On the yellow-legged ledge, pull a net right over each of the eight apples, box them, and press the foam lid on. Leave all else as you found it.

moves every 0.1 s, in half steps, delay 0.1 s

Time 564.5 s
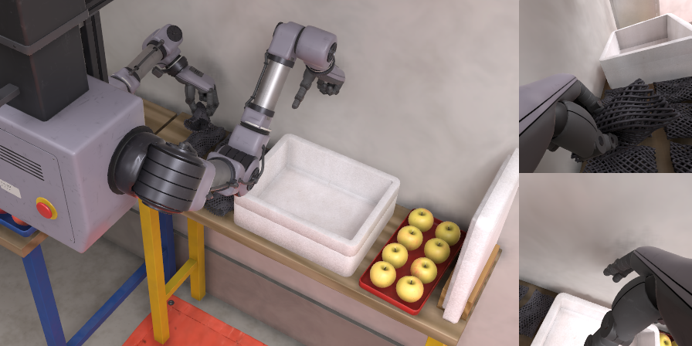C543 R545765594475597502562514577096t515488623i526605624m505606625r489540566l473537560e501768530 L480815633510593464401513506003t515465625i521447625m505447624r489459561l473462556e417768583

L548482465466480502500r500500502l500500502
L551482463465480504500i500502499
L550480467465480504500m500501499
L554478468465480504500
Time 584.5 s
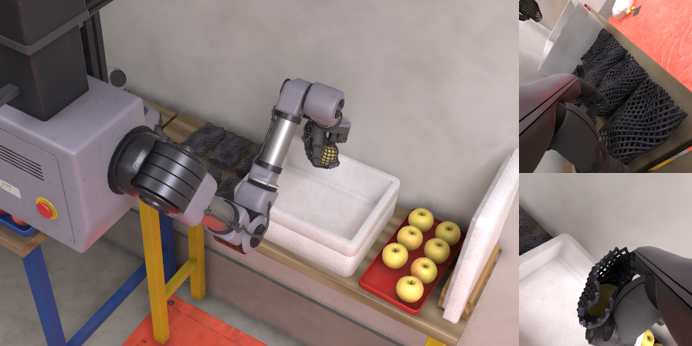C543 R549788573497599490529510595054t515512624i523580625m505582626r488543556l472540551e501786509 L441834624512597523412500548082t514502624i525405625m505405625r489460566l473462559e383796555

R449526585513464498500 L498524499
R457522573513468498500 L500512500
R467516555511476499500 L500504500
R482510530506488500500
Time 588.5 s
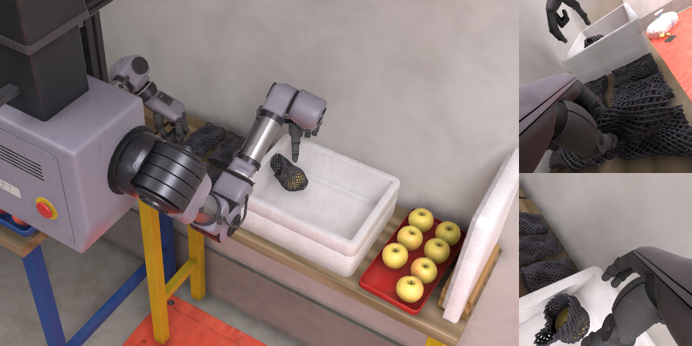C543 R539798593496600500512501599080t515499625i525594626m505595625r489540566l473537559e493784515 L461823617510598483403513519005t515464624i521444626m505445625r489459564l473462558e400791561

R513422504496536513500 L560478489466480502500t500499500
R515426505496536513500 L560478489466480502500
R516428503496536513500 L560478487464480502500t500498500m500501500
R516430503496534513500 L560478489464482502500i500501500
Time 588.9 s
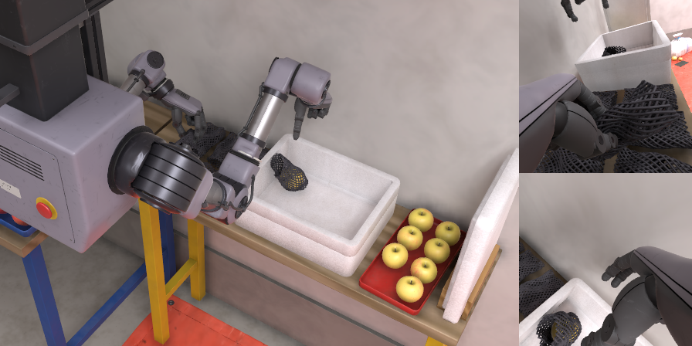C543 R542782594486599499537506593080t515499625i525594626m505595625r489540566l473537559e497778522 L474819614512591460401514502005t515464625i521444626m505445625r489460564l473462558e408786565

R514432502496534513500 L560478489466482502500
R514432502496536513500 L560478487465480504500t500498499i500502499m500502499
R513440500496532511500 L561476485465480504500
R509454499498524508500 L558476486465480504500
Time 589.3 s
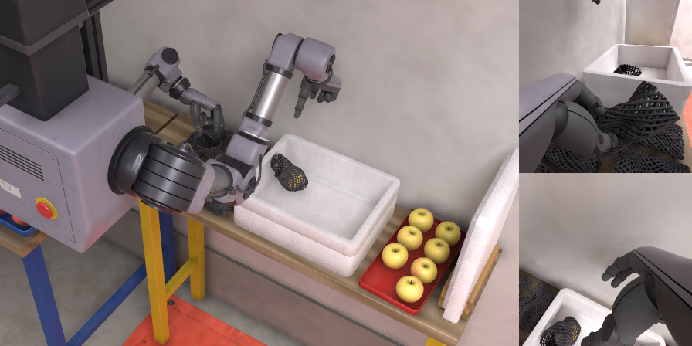C543 R545768594477597501557512581080t515499625i525594626m505594625r489540566l473537559e500770529 L486813610516579441402509485003t514464624i521445625m505446625r489460564l473462558e415782567

R504472499499514504500 L558478486465482504500m500501500
R502488501499506502500 L558478486465482504500
L560478487463480503500
L560478487463480503500
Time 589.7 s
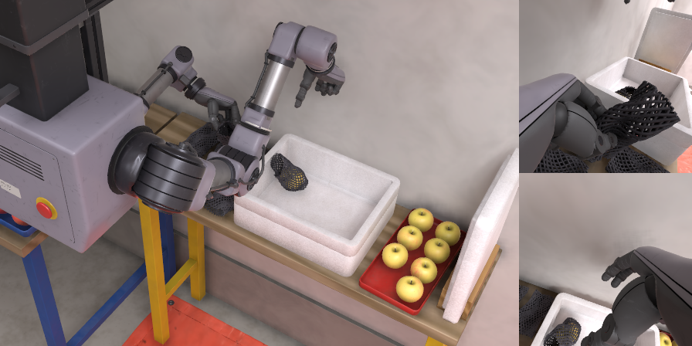C543 R545765594475597502562514577080t515499625i525594626m505594625r489540566l473537559e501768530 L497809607522565427404502473003t514464624i521445625m505446625r489460564l473462558e420778569

L560478487465480504500
L561476485465482504500
L559478485465482504500
L559478485465482504500
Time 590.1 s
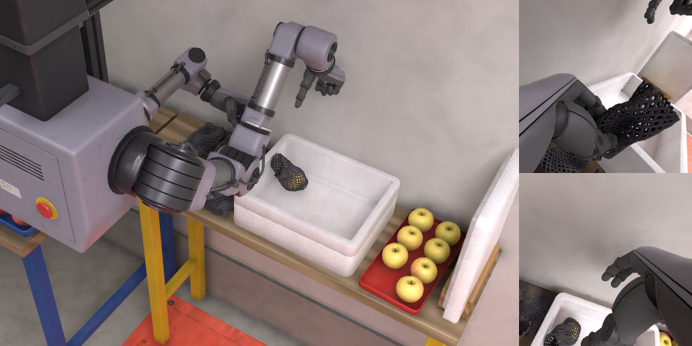C543 R545765594475597502562514577080t515499625i525594626m505594625r489540566l473537559e501768530 L510803604530545416408490462003t514464624i521445625m505446625r489460564l473462558e426774569

L561478485463480503500
L560478487463480505500
L554480487467484505500
L545484489474486504500
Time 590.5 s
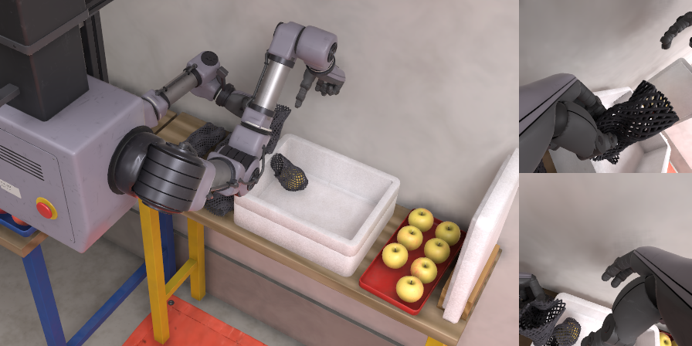C543 R545765594475597502562514577080t515499625i525594626m505594625r489540566l473537559e501768530 L524798600541522412415475454003t514464624i521445625m505446625r489460564l473462558e432769569

L530488490482490503500
L512496495
L502500501498498499500
hold
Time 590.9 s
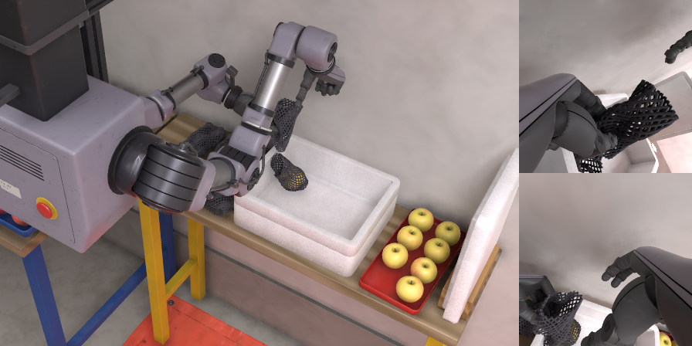C543 R545765594475597502562514577080t515499625i525594626m505594625r489540566l473537559e501768530 L528796599545515412417470452003t514464624i521445625m505446625r489460564l473462558e433768568

hold
R500502500t500499500i500501500m500501500 L502500499
R496508499t500495500i500504500m500505500 L514502496502502499500
R495518496t500492500i501507500m500508500 L528502492507502496500
R491528495498500499500t500491499i501507500m500510500 L536502490510502495500
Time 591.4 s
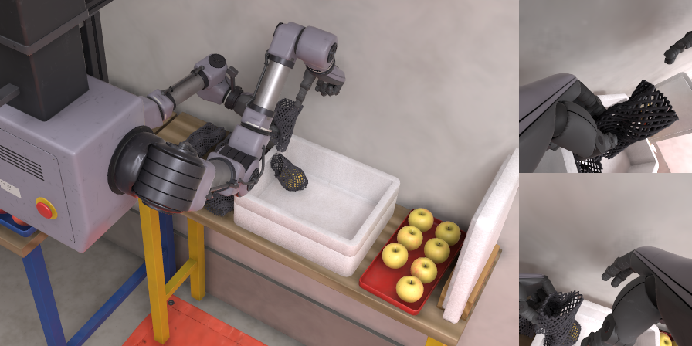C543 R545766594475597502562514577087t515496625i525597626m505598625r489540566l473537559e501769529 L530796599545516412417471453003t514464624i521445625m505446625r489460564l473462558e435765570

R487538494t500493499i501506499 L535502488507502496500
R485550495498498499500 L521500492
R486558498
R487556500
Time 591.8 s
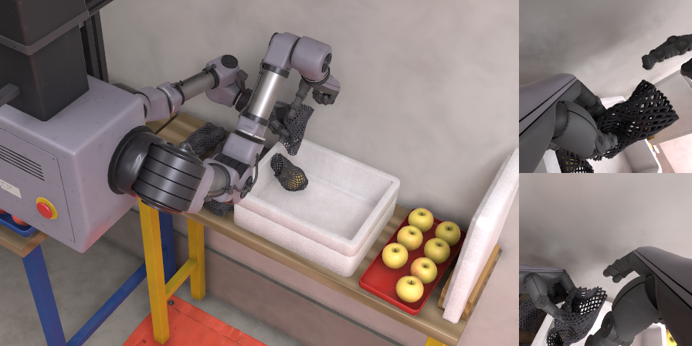C543 R542774593476597501562515577096t515488623i526605625m505606625r489540566l473537559e496774526 L535796597544518412416475452003t514464624i521445625m505446625r489460564l473462558e438759572

R489552503i500501500
R490546505 L501500502
R493542504
R493534502
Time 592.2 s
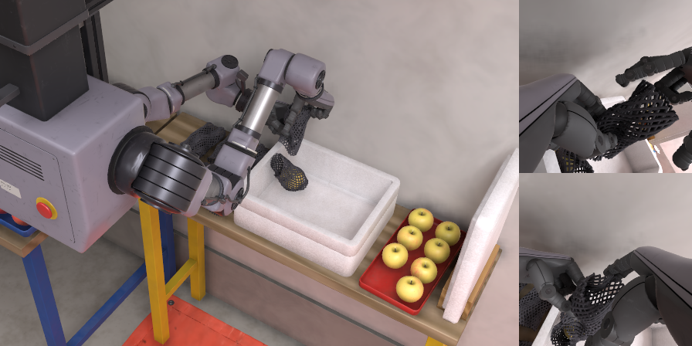C543 R540785593475597501562515577096t515487623i526604625m505606625r489540566l473537559e492778523 L535796597544518412416475452003t514464624i521445625m505446625r489460564l473462558e438759572

R496524501
R498514501
hold
hold
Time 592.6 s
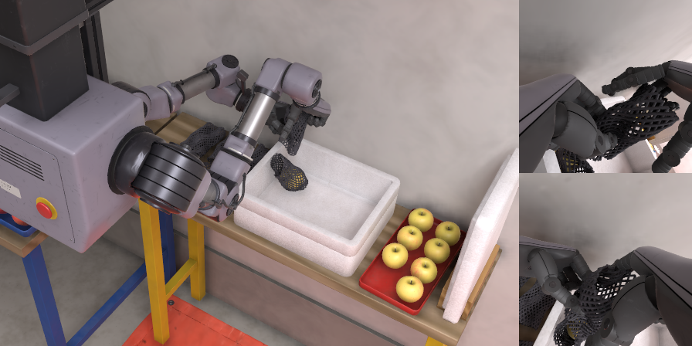C543 R539789594476597501562515577096t515487623i526604625m505606625r489540566l473537559e491780522 L535796597544518412416475452003t514464624i521445625m505446625r489460564l473462558e438759572

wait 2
Rt501502501i500498501m500498500
Rt500505502i499495501m500495500
Rt500508501i499492500m500492500
Rt500510501i499490500m500490500
Rt500511500i499490499m500489500
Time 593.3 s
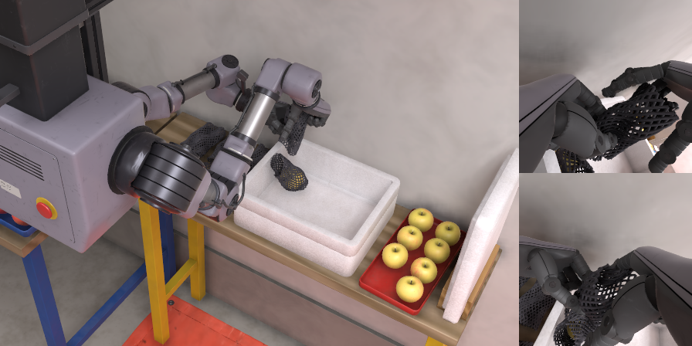C543 R539789594476597501562515577090t515493624i525596626m505599625r489540566l473537559e491780522 L535796597544518412416475452003t514464624i521445625m505446625r489460564l473462558e438759572

Rt500509500i499490500m500489500
Ri499490500m500489500
Rt500503498i499490500m500489500
Rt500505500i499490500m500489500
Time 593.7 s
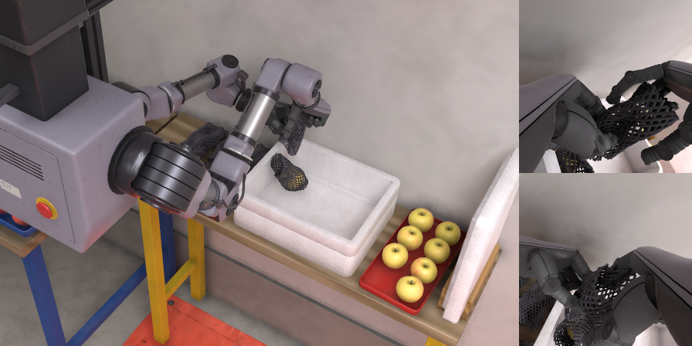C543 R539789594476597501562515577066t515504624i524583625m505585625r489540566l473537559e491780522 L535796597544518412416475452003t514464624i521445625m505446625r489460564l473462558e438759572

Rt500508500i499489500m500489500
Rt500510500i499489500m500489500
Rt500511500i499489500m500490500
Rt500511500i499489500m500490500
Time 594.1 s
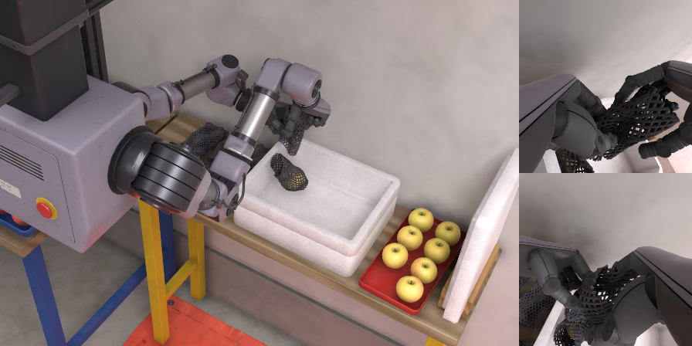C543 R539789594476597501562515577042t515513624i523570626m505571625r489540566l473537559e491780522 L535796597544518412416475452003t514464624i521445625m505446625r489460564l473462558e438759572

Rt500511500i499494500m500489500
Rt500511500i499494500m500495500
Rt500511500i500496500m500495500
Rt500511500
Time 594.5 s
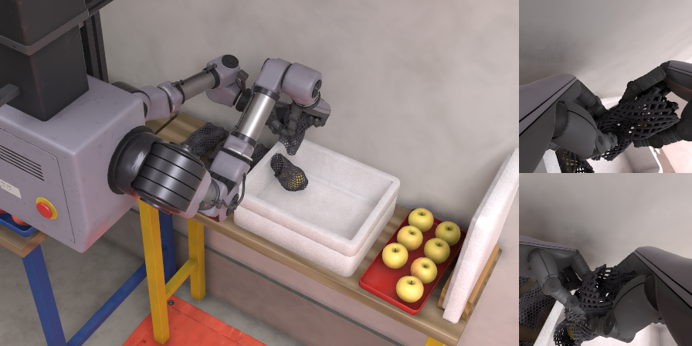C543 R539789594476597501562515577021t515525624i522561626m505561626r489540566l473537559e491780522 L535796597544518412416475452003t514464624i521445625m505446625r489460564l473462558e438759572

Rt501515495i499490496m500490496r500500499l500500499
Rt504530486i498480492m500481491r500500497l500500497
Rt504531484i498480492m500481491
Rt503525489i499484494m500487494r500500497l500500497
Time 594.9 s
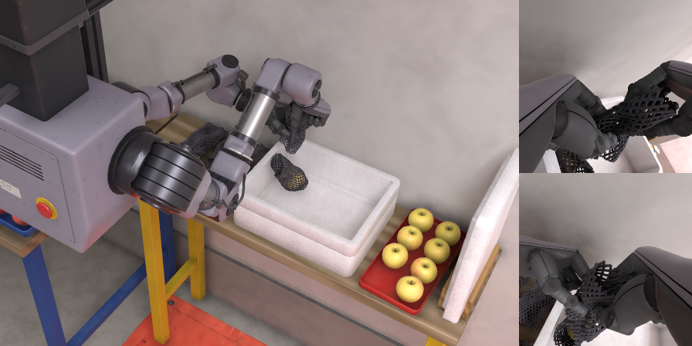C543 R539789594476597501562515577000t515538622i521554624m505552623r489540564l473537557e491780522 L535796597544518412416475452003t514464624i521445625m505446625r489460564l473462558e438759572

Rt503522491i499486495m500489495r500500497l500500498
Rt502517493i499489496m500491496l500500498
Rt502512496i499491497m500493497r500500497l500500498
Rt501509498i499493498m500495498l500501498
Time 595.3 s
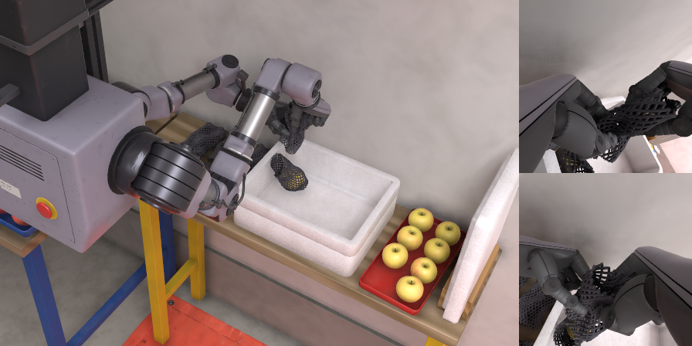C543 R539789594476597501562515577000t515537623i521553625m505551624r489540561l473537555e491780522 L535796597544518412416475452003t514464624i521445625m505446625r489460564l473462558e438759572

Rt501505499i500495499m500496499r500501497l500501498 Li500501500
R501500498t501504499m500497499 Lt500508502i501491502m500491502r500500501
R503500497t501503499i500496499m500497499r500501499l500501500 Lt500525502i502473502m500474502l500501501
R504500493t500503499r500500501l500501501 Lt501535500i503464500m500463500r500500501
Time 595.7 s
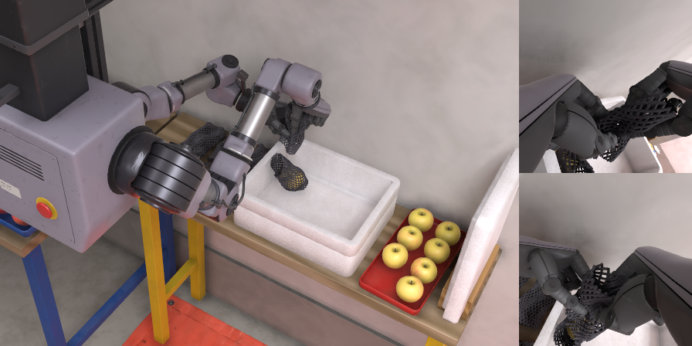C543 R539789594476597501562515577002t515535624i521552626m505551625r488541558l473538553e491780522 L535796597544518412416475452006t514465625i521443626m505444626r489460565l473462558e438759572

R505500491t500503500m500498500r500500503l500500502 Lt501529499m500473499
R510502480t500503500i500498499r500500503l500499502 Li502484498m500483498
R516502469t500502500m500499500r500500503l500499503 L498500499502500499500t500506499
R521504458501502498500t500503499m500498499r500499503 L493500504509504499500
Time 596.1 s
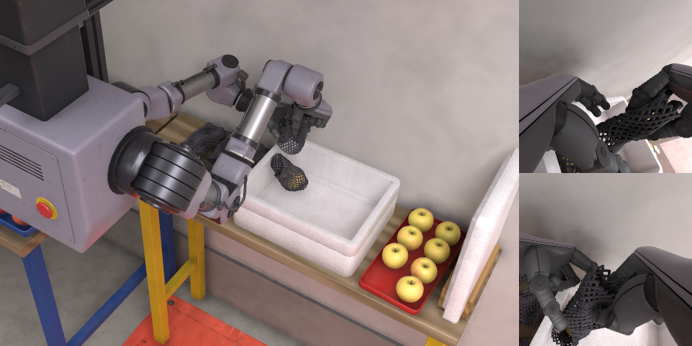C543 R541789591476597501562515577003t515534625i521551625m505551626r488541560l473538555e493781519 L535796597544518412416475452079t515501625i525406626m505407626r489460565l473463559e438759572

R528504450501504498500l500500502 L483502509515508498500
R545508434499510498500i500498500 L471502520524512497500
R562508421498516493500r500500501l500500501 L463504524530516497500
R571508411497520491500r500500501 L459504525535520496500
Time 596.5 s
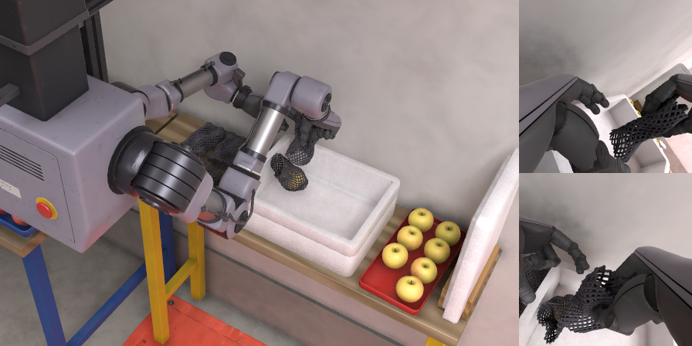C543 R548790579478597502566514574003t515533624i521552626m505551625r489540563l473538557e500786509 L531797600540529413413483455081t515501625i525405625m505405626r489460565l473463559e437759574

R572504413497522491500 L459504525535520496500
R574500414495522490500r500500501l500500501 L456506526535520496500
R574498416494520492500t501503500 L459506523533520495500
R574498414495520490500 L458508523535520496500
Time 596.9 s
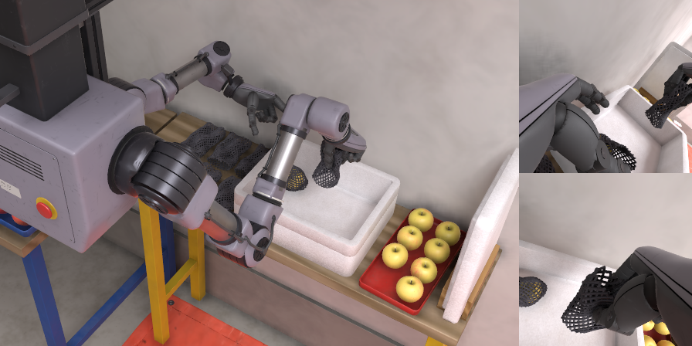C543 R562791563484599502576511564003t514533624i521551626m505551625r489540564l473538558e509789496 L523799605530547417407494463082t515501625i525405625m505405626r489460565l473463559e435759576

R575498412495522490500 L457508525535520494500
R571500413495522490500i500498499 L458512521533520495500
R571504411495522488500i500497499 L458512523535522496500
R571510411495522488500 L458512523535522496500
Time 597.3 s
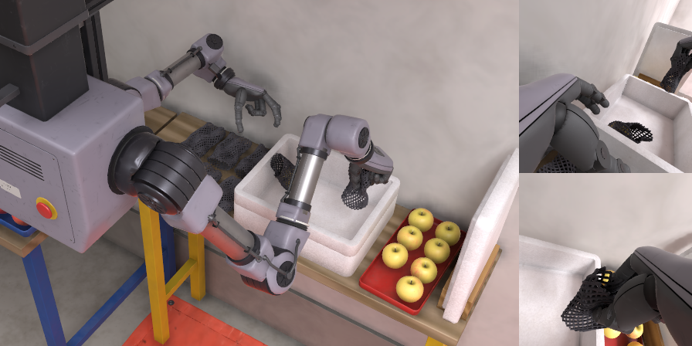C543 R578791543492600500586507550003t515533625i521551626m505550625r489540564l473538558e525785471 L513802611520567429403506479082t515501625i525405625m505405626r489460565l473463559e432761577

R567516412495522488500 L459512523535520496500
R565524411493524488500 L458512527535520496500
R563532410493526488500 L458512527535522496500
R556540413495526488500 L460510528533522495500
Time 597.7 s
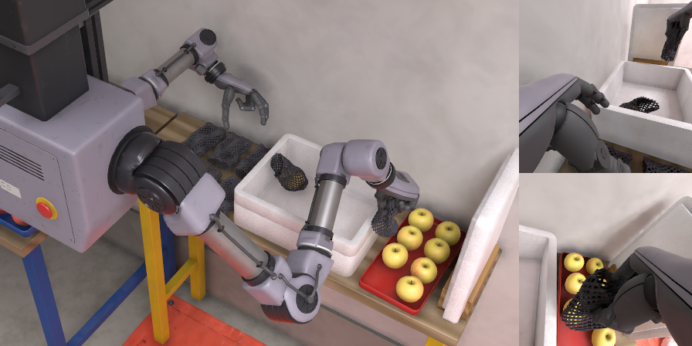C543 R592795525500600497593501536003t515533625i521551626m505550625r489540564l473538558e532777449 L504805616513582445401513495082t515501625i525405625m505405626r489460565l473463559e429763578

R551548415497524489500 L461510532535520496500
R537548434501518490500 L462510530535520496500
R522542456502514492500 L463510533535520496500
R508526480501508496500 L464510537533518495500
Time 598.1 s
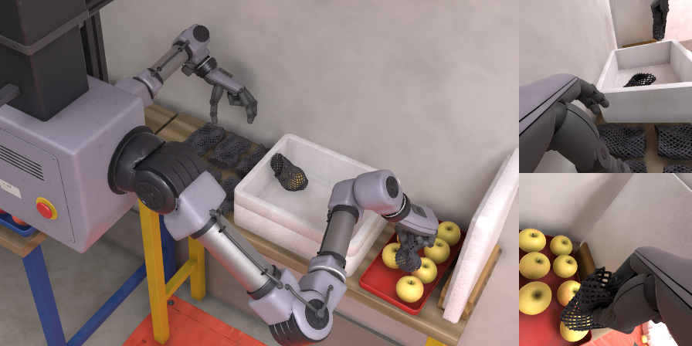C543 R602804509507600495598495521003t515533625i521551626m505550625r489540564l473538558e533770435 L496807623510593465402515514082t515501625i525405625m505405626r489460565l473463559e426766578

L462510541535518496500
L464510541534518498500
L467512540536520498500
L467514540537520497500
